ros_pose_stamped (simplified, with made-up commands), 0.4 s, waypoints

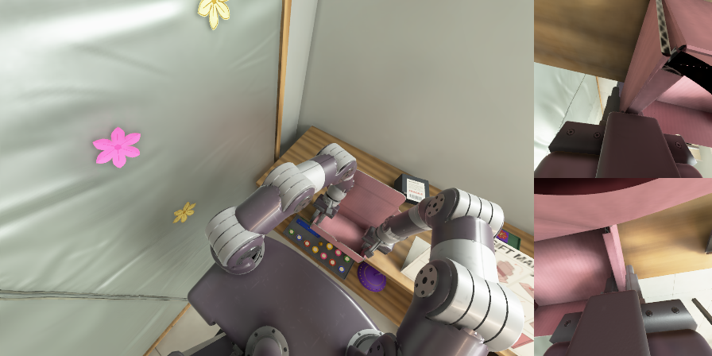R 427 -138 788, -1 0 -100, 0 -100 0, 13. L 387 89 788, -50 6 -86, 0 -100 -7, 16. Base. Head 39 56. Camera -6 45 1633, 43 35 -83, 63 -78 0
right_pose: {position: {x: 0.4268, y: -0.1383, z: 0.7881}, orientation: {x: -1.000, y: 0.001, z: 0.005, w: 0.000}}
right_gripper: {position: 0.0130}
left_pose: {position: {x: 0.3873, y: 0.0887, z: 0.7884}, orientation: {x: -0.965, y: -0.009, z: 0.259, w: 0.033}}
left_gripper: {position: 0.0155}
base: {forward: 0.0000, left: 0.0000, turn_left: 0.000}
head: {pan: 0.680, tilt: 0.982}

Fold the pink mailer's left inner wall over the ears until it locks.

right_pose: {position: {x: 0.4263, y: -0.1390, z: 0.7860}, orientation: {x: -1.000, y: -0.003, z: 0.005, w: -0.002}}
right_gripper: {position: 0.0000}
left_pose: {position: {x: 0.3879, y: 0.0871, z: 0.7749}, orientation: {x: -0.963, y: -0.005, z: 0.270, w: 0.013}}
left_gripper: {position: 0.0281}
base: {forward: -0.0001, left: 0.0000, turn_left: 0.000}
